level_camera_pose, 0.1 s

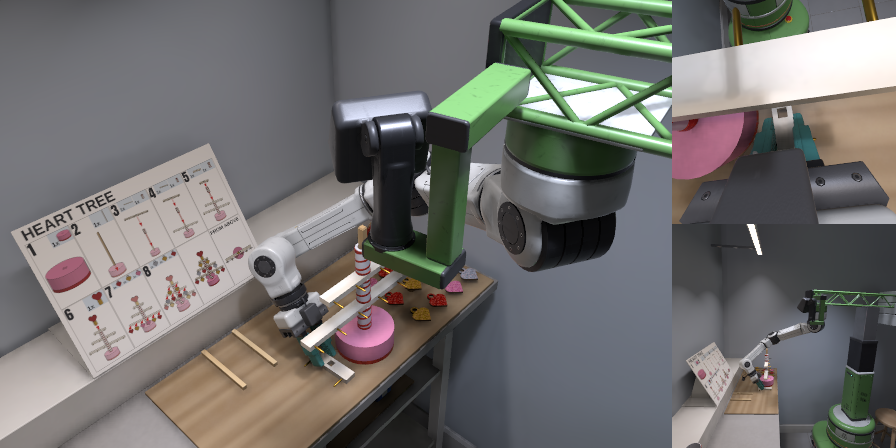R -67 934 855, 41 83 -37, -67 0 -74, 25. Base. Camera 962, -3 58 81, 100 4 0
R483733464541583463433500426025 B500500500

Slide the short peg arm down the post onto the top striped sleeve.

R483730464542583463433500425000
